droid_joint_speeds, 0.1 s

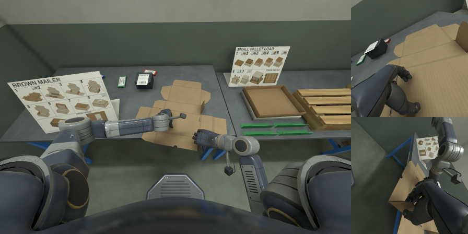R joints -33 -25 33 127 48 -74 -78, 321 -134 61, 35 -1 -94, 23 97 7, 16, tips 15 32 124, 21 63 125, 4 63 126, -12 63 122, -28 65 109. L joints 31 56 -108 97 13 -69 100, 477 29 19, 6 -19 -98, -99 -17 -3, 63, tips 15 -8 125, 24 -85 125, 6 -86 125, -9 -40 66, -21 -39 59. Torso joints 582. Base. Head 0 57. Camera 100 -1 649, 54 0 -84, 0 -100 0

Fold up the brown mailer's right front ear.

[0.00, -0.02, -0.02, 0.01, 0.00, 0.02, 0.01, 0.90, 0.001, 0.011, 0.002, 0.000, -0.020, -0.006, 0.000, 0.000, 0.000, 0.000, -0.015, 0.000, 0.000, 0.000, 0.000, 0.00, 0.00, 0.00, 0.00, 0.00, 0.00, 0.00, 0.32, 0.000, 0.000, 0.000, 0.000, 0.000, 0.000, 0.000, 0.000, 0.000, 0.000, 0.000, 0.000, 0.000, 0.000, 0.000, 0.000, 0.000, 0.000, 0.00, 0.00, 0.00]
